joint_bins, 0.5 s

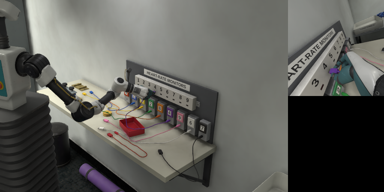R joints 14 33 81 -31 -63 144, 526 -603 1061, 82 -35 -45, -39 -92 0, 5, tips 14 33 124, 15 60 126, 7 45 63, -10 42 56, -22 42 51. Torso joints 444. Base. Camera -1150 -1219 1829, 85 34 -41, 37 -93 1

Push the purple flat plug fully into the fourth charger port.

132 125 123 122 127 131 0 128 128 128 128 128 128 128 128 128 128 128 128 128 128 128 128 128 128 128
